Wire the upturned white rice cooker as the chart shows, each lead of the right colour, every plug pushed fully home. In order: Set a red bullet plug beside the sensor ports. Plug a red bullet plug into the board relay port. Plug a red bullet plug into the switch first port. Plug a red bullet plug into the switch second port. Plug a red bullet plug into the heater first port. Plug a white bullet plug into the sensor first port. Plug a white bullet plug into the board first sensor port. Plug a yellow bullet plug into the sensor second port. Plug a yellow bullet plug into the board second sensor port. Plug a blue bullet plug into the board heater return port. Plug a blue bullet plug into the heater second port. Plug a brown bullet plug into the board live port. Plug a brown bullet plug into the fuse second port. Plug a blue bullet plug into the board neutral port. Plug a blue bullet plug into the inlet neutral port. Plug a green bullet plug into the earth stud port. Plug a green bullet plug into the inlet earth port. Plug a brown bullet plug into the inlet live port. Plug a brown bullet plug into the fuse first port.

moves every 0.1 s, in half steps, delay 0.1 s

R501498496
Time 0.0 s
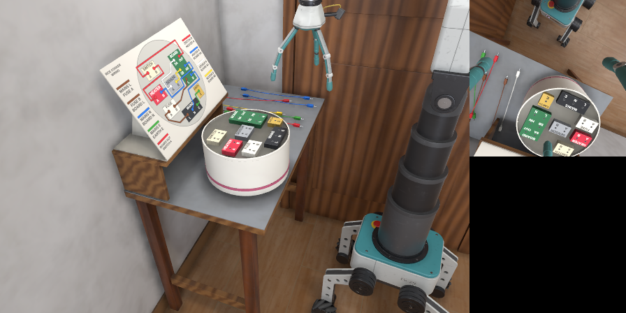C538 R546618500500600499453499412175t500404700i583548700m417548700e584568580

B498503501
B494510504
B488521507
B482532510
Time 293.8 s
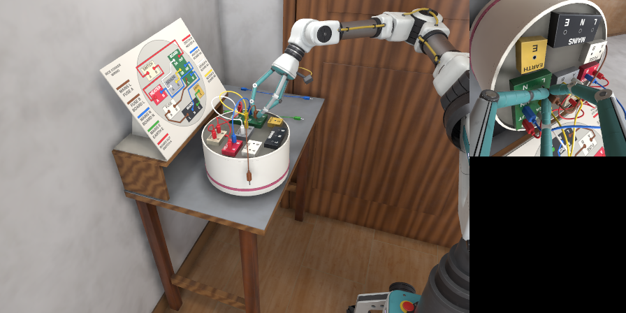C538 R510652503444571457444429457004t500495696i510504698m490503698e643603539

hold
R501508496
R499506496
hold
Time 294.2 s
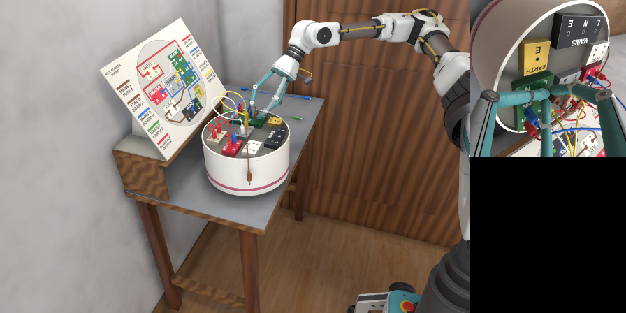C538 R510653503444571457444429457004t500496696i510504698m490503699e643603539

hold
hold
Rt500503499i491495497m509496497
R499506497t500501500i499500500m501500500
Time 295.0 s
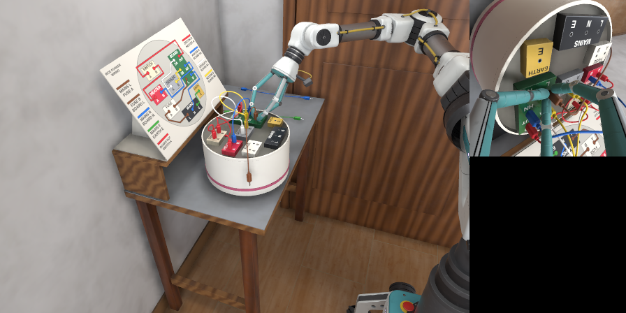C538 R510654503444571457444430457007t500495696i513505699m489504699e643604539

R494454492518500477500t500496500i502502499m498502500e444454496
R493448489527500465500t500498500m498501500e417434489
R492454487534500455500t500499500m498501500e393414479
R488464485538500450500t500495503i499501501m501501500
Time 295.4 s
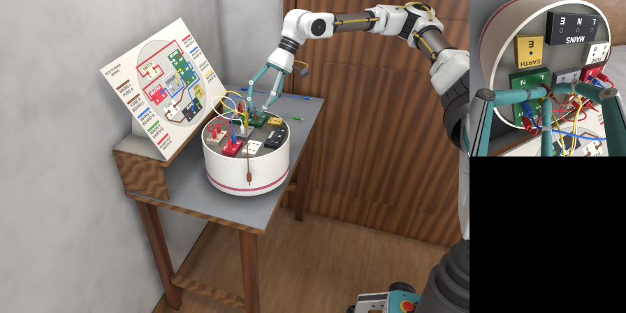C538 R510648503455582465435443450014t500491696i515507698m487506699e636598538

R486476485537500451500m502501501
R489486484534500456500t500500502i498500501m504500500
R494494487525500470500t500504501i497499501m504499501
R498500493t500505500i496498500m504498500
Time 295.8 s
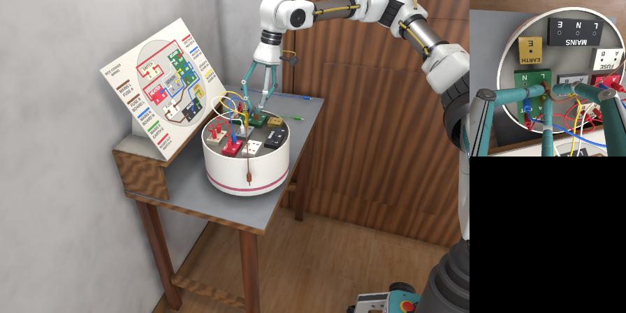C538 R510646502476595481424470442015t500487699i514508699m489506699e616584533

R503502499t500505500i496498500m504498500
R504504499t500505500i496497500m505497500
R503508499t500505500i496498500m504497500
R501514496t500500499i496498500m500499500
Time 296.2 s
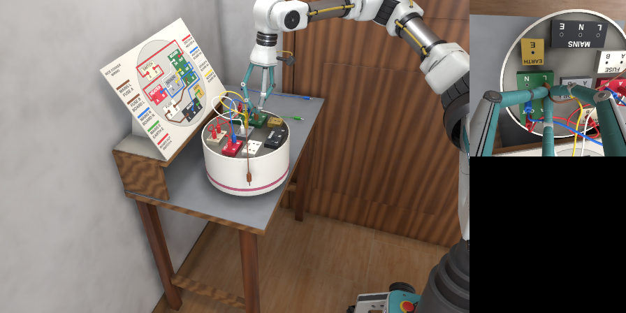C538 R510646502483598487423479441003t500494700i508505700m494505700e611581531

R501520498t500506497i493496497m508494496
R501524498t500509497i490494496m512492495
R503526499t500509497i488493495m513491494
R501524496t500507499i491495497m511493496
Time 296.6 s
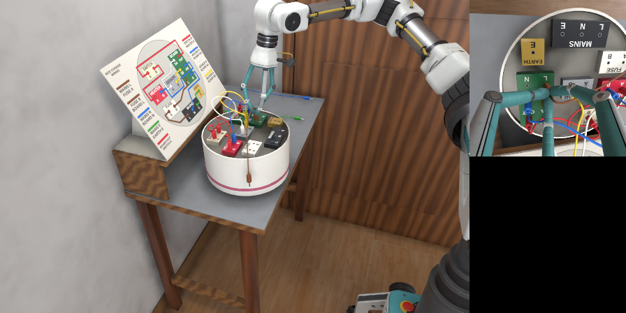C538 R510647502482598487423478441001t500497698i508505699m494505700e611582531

R501518496t500506498
R501520496
hold
R501518496
R499512496t500502499i494496498m507494497
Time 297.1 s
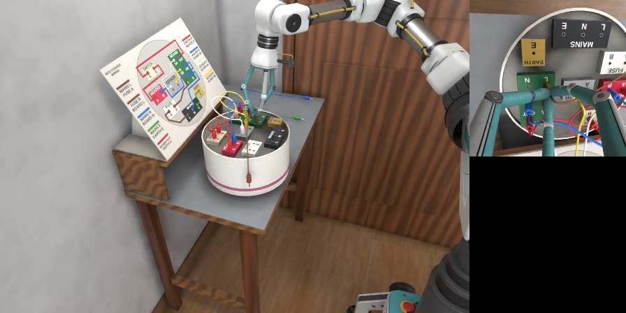C538 R510648502482597487423478441001t500497698i508505699m494505700e612583531

R499506496t500497500i498498499m502497498
R501500496t500488501i505503500m494502500
R501496498t500484501i509506500m489505500
R503488499t500484502i510506501m489506501
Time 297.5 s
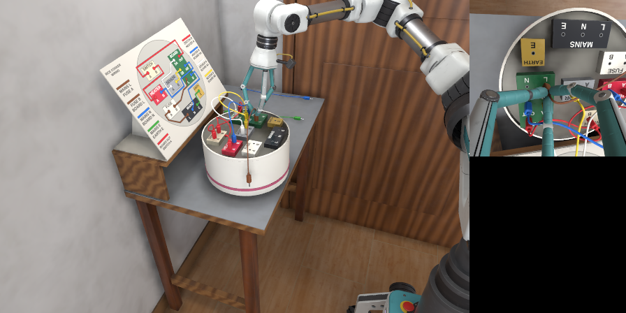C538 R510648502483598487423478441004t500493698i509505699m492505699e611583531

R503480497t500495500i505503500m491505500
R503482497i501500500m494503500
Rt500502500
Rm499501500
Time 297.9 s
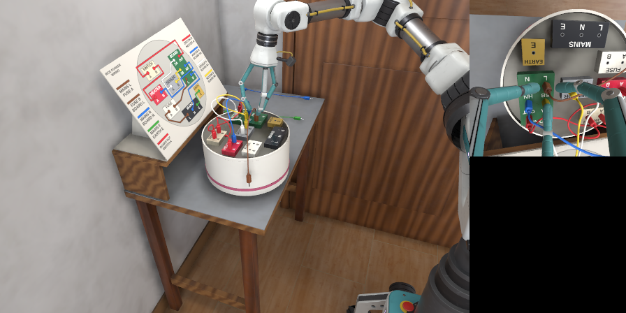C538 R510646502483598487423478441029t500480699i517510699m480511699e611582531

Rm503499500
Rm504498500
hold
hold
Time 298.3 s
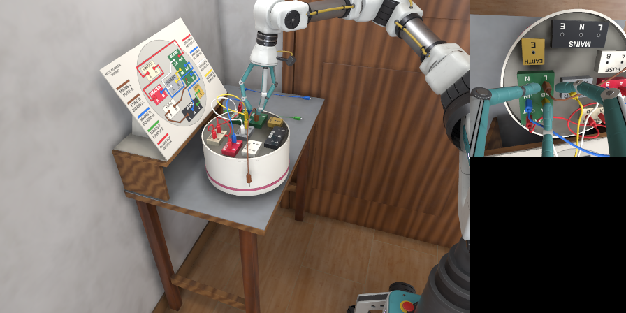C538 R510646502483598487423478441026t500481699i517510699m483510699e611582531

hold
R505466497e501488496
R507432498500502500500e503472491
R507388492503512499500e500452481
R506368475504524499500e489438471
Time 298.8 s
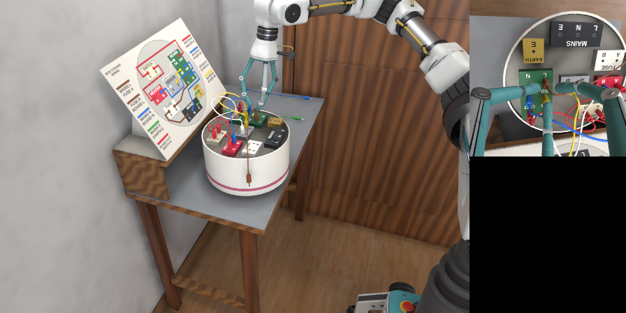C538 R510640503483598487422478441026t500481700i517510699m483509699e612580530

R497382434509546499500
R488416392513564500500
R485462358516582503500e446422435
R482496342519594506500t500497500i502502500m497502500e434416419
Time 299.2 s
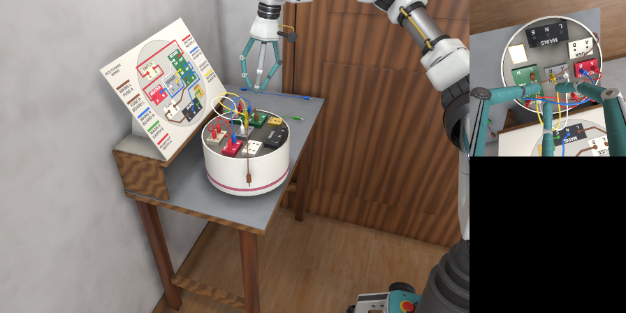C538 R510623495481598494411481458026t500481700i517510699m483509699e609569524

R482518336519604513500t500491500i507504500m492505500e426414401
R480526333516608520500t500486500i512507500m488507500e416414379
R480530335516608527500t500484500i514508500m486508500e413418359
R479530337516606533500t500484500i515509500m485508500e409426337
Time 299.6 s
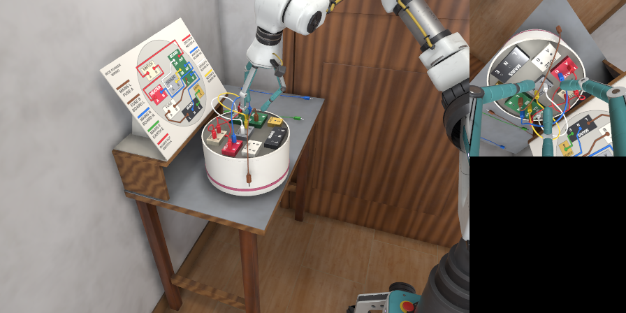C538 R506625467479596520404476516049t500469700i526515699m473515699e596554508

R476536340517602537500t500484500i515509500m485508500e407440319
R472552345515596543500m490506500e408462309
R476588376513586544500e414490323
R486622411511576542500e421516351
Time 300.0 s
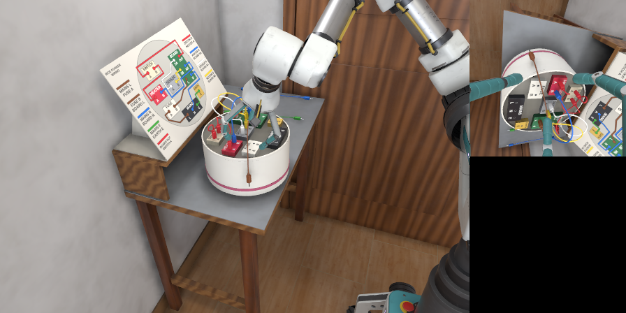C538 R501632442478588542435454561086t500450700i543525699m457525699e581542478

R496634454507556534500
R502626482506538525500
R503600497503520516500
R502576501
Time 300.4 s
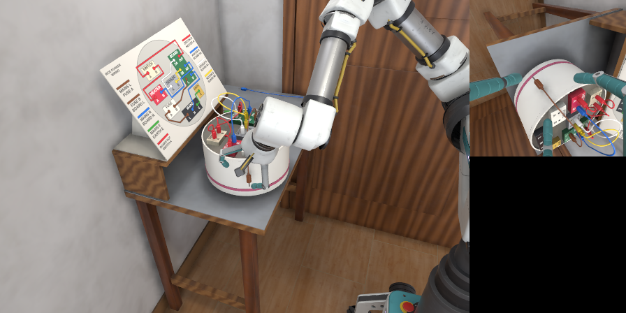C538 R500652434477581554466441574088t500450700i543525699m457525699e569546457

R500546500
hold
hold
hold
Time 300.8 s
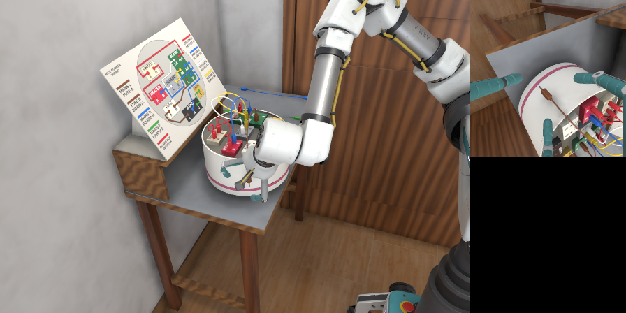C538 R500660435477580555469441574088t500450700i543525699m457525699e565550455

hold
hold
R502504511491510497500t500503500i498498500m502499500
R501510528479524495500t500508500i493496500m507496500
R498520550465542492500t500512500i490494500m510494500e498526582
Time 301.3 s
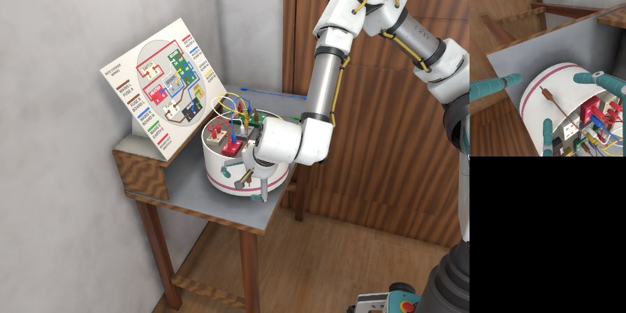C538 R500661435478581554470441575087t500451700i543525699m457525699e564550456

R495528564455552489500t500512500i490494500m510494500e498538601
R495534564460550488500t500512500i490494500m510494500e497542592
R496538556470538490500t500512500i490494500m510494500
R499534540484522492500t500512500i490494500m510494500
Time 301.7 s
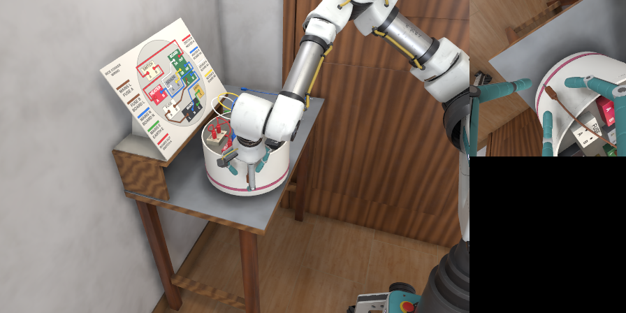C538 R500666444496593537491463593054t500468700i529517699m471517699e565555470

R500526525t500512500i490494500m510494500
R501516515498504499500t500512500i490494500m510494500
R503510509t500511500i490494500m510494500
R503504505t500506500i491495500m509495500
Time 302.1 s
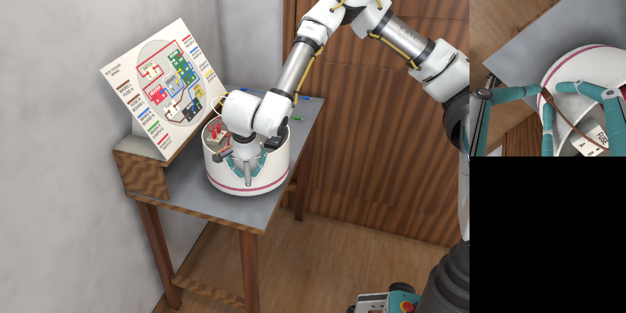C538 R500671449501595532497468595022t500485700i516509699m484509699e564559476

Rt500504500i496498500m504498500
Rt500504499i498499499m503498499
R501496496t500510496i491495496m510493495
Rt500515494i484491493m517488492
